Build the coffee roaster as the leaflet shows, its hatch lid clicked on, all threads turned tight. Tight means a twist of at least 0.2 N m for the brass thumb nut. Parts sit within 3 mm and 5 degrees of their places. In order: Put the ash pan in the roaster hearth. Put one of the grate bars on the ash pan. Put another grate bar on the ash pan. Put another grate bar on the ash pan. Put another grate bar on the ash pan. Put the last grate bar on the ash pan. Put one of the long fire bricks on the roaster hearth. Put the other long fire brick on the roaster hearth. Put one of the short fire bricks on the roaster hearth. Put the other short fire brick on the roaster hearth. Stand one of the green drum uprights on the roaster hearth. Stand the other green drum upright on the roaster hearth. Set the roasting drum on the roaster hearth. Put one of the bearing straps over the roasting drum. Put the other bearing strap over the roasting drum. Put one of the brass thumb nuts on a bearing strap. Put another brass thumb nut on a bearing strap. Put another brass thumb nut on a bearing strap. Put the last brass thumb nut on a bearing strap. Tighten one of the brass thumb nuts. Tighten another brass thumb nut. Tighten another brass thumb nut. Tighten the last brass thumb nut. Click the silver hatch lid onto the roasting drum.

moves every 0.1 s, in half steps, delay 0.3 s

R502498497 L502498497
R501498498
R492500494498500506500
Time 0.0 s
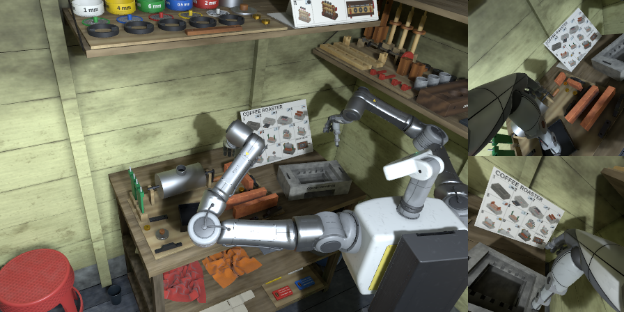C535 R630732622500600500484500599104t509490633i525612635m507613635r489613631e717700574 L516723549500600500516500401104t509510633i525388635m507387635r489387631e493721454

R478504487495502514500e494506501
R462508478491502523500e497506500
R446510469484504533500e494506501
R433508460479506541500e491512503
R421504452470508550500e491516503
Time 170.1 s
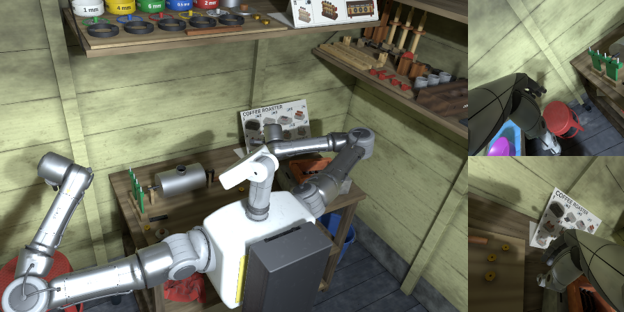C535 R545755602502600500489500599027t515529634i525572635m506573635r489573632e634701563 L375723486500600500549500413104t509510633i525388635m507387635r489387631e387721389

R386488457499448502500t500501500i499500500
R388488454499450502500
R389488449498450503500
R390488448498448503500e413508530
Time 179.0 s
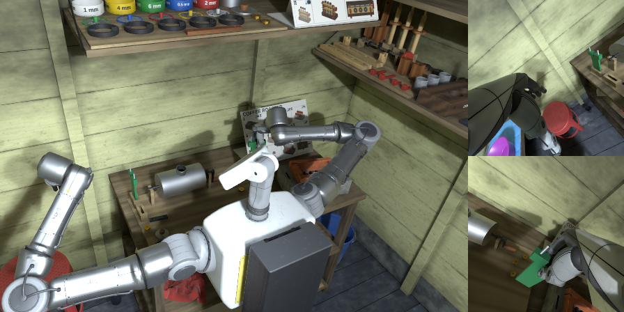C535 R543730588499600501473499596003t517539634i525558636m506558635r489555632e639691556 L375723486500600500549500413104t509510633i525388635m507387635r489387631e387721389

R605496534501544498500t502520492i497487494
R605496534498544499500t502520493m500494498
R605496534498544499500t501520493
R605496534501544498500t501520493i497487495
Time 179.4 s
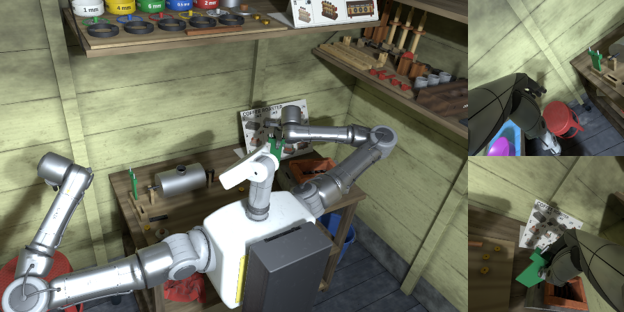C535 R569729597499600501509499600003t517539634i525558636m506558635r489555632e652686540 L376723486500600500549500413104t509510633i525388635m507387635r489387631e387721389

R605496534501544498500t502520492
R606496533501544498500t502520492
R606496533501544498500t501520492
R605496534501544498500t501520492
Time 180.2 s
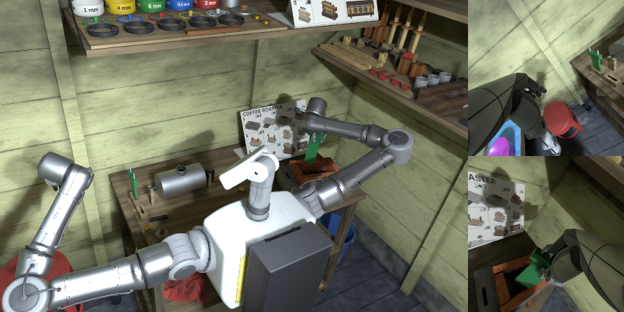C535 R614729612499600500568501573003t517539634i525558636m506558636r489555632e658680525 L376723486500600500549500413104t509510633i525388635m507387635r489387631e387721390

R604512533501544498500t501520492
R600524531501542498500t501520492
R594536529501538498500t501520492
R574552523500530497500t501520493
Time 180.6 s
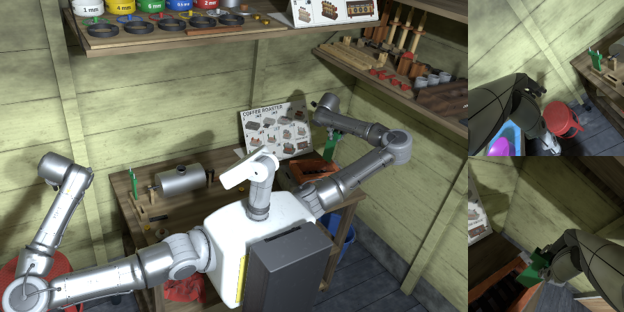C535 R637731619499600500588501547003t517539634i525558636m506558636r489555632e657681527 L376723486500600500549500413104t509510633i525388635m507387635r489387631e387721390

R553560515500522497500t501520493
R527556507501512498500t501520493
R509544501t501520492
R500524497t501520492
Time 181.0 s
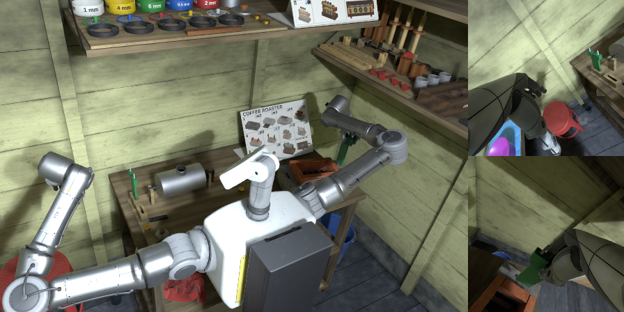C535 R653742625499600500597501525003t517539634i525558636m506558636r489555632e656685532 L376723487500600500549500413104t509510633i525388635m507387635r489387631e387721390

Rt501520492
Rt501520493m500494497
Rt501520493
Rt501520493
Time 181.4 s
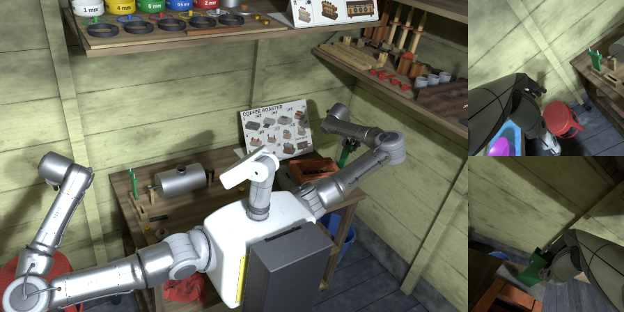C535 R654749625500600500597500524003t517539634i525558636m506558636r489555632e656686533 L376723487500600500549500413104t509510633i525388635m507387635r489387631e387721390

Rt501520492
Rt501520492
R498492496t501520492
Rt501520493
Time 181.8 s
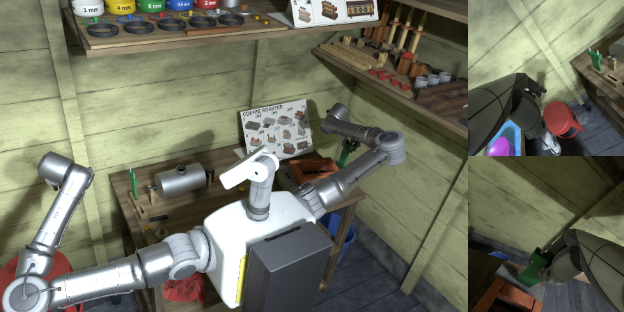C535 R654749625500600500597500524003t517539634i525558636m507558636r489555632e656686533 L376723487500600500549500413104t509510633i525388635m507387635r489387631e387721390

R499494494t501520493
Rt501520493
Rt501520492
R500496497503500500500t501520492
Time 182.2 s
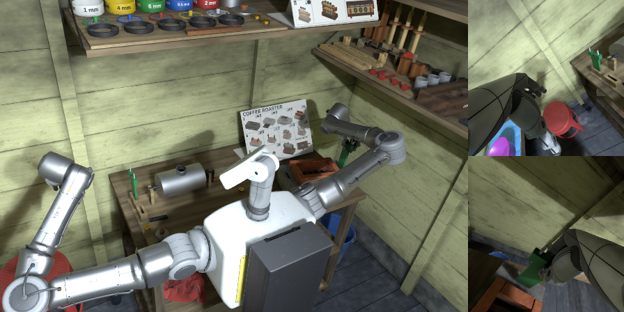C535 R654748625500600500597500524003t517539634i525558636m507558636r489554631e656686533 L376723487500600500549500413104t509510633i525388635m507387635r489387631e387721390

R501496496505500496500t501520492
R502496494508500496500t501520492
R503498492507500497500t501520492
R503498492507500497500t501520492r500499500
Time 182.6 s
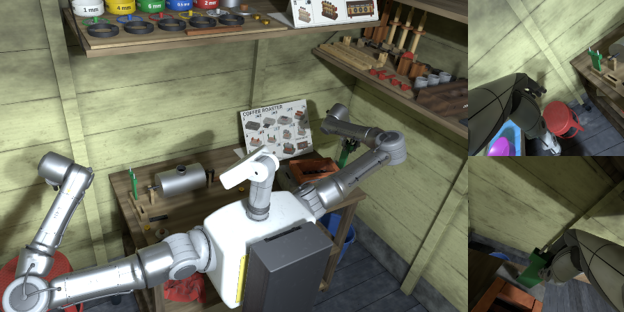C535 R654749625500600501597499524003t517539634i525558636m507558636r489554631e656686533 L376723487500600500549500413104t509510633i525388635m507387635r489387631e387721390

R501502496t501520492m499493496
R500504497t501520492
R498506499t500520492r500498499
R500506497t500520493
